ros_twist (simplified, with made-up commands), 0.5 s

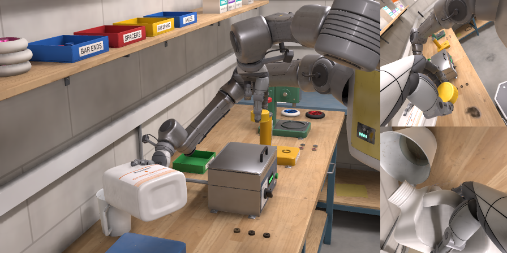R 588 -527 207, 85 53 2, -10 20 -98, 104, tips 8 -13 131, 26 119 132, 7 117 134, -10 120 128. L 359 -184 490, 0 1 -100, 57 82 1, 40, tips 14 -22 134, 25 -78 135, 7 -78 135, -11 -46 60. Camera 1002 866 853, -38 -87 -31, -91 41 -3

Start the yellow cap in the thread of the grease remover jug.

right_twist: {linear: {x: 0.002, y: -0.004, z: -0.004}, angular: {x: 0.13, y: 0.04, z: 0.00}}
right_gripper: {position: 0.100}
right_thumb: {thumb_x: 0.000, thumb_y: 0.000, thumb_z: 0.000}
right_index: {index_x: 0.000, index_y: 0.000, index_z: 0.000}
right_middle: {middle_x: 0.000, middle_y: 0.000, middle_z: 0.000}
right_ring: {ring_x: 0.000, ring_y: 0.000, ring_z: 0.000}
left_twist: {linear: {x: 0.000, y: 0.000, z: 0.000}, angular: {x: 0.00, y: 0.00, z: 0.00}}
left_gripper: {position: 0.024}
left_thumb: {thumb_x: 0.000, thumb_y: 0.000, thumb_z: 0.000}
left_index: {index_x: 0.000, index_y: 0.000, index_z: 0.000}
left_middle: {middle_x: 0.000, middle_y: 0.000, middle_z: 0.000}
left_ring: {ring_x: 0.000, ring_y: 0.000, ring_z: 0.000}
